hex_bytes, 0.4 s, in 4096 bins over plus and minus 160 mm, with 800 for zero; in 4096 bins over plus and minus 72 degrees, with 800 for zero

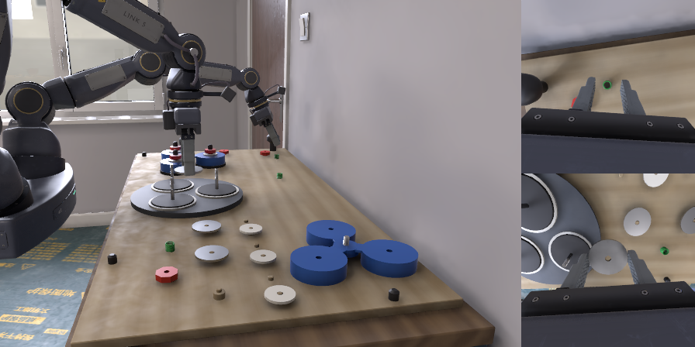R -148 221 853, 0 100 -1, 24 -1 -97, 57. L 54 281 1421, 44 90 -2, -4 0 -100, 37. Base. Camera 358, 0 27 96, 100 0 0

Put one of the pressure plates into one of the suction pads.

7D242B7CC8008008009257FE7FC801800800800A9F800800800
